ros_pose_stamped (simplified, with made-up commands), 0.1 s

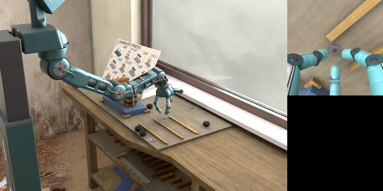R 697 73 62, 0 0 -100, -94 -34 0, 29, tips 0 -23 152, 20 12 153, -19 11 152. Base. Camera -389 -1536 926, 47 80 -37, 86 -51 0
pose: {position: {x: 0.6973, y: 0.0727, z: 0.0623}, orientation: {x: -0.820, y: 0.573, z: 0.001, w: 0.000}}
gripper: {position: 0.0288}
thumb: {thumb_x: 0.0000, thumb_y: -0.0227, thumb_z: 0.1524}
index: {index_x: 0.0199, index_y: 0.0115, index_z: 0.1526}
middle: {middle_x: -0.0193, middle_y: 0.0111, middle_z: 0.1523}
base: {forward: 0.0000, left: 0.0000, turn_left: 0.000}

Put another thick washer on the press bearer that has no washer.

pose: {position: {x: 0.6964, y: 0.0737, z: 0.0381}, orientation: {x: -0.820, y: 0.573, z: -0.001, w: 0.000}}
thumb: {thumb_x: 0.0000, thumb_y: -0.0226, thumb_z: 0.1528}
index: {index_x: 0.0202, index_y: 0.0113, index_z: 0.1525}
middle: {middle_x: -0.0193, middle_y: 0.0114, middle_z: 0.1523}
base: {forward: -0.0001, left: 0.0000, turn_left: 0.000}
